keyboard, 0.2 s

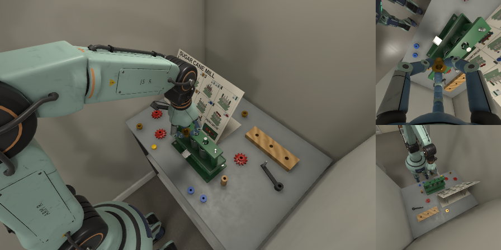R -49 552 364, 0 100 1, 71 -1 71, 25, tips 0 -19 146, 18 11 146, -19 10 146. Base. Camera 1659, -6 82 58, 100 7 0

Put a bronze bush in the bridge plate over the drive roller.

> d17 r27 w21 x15
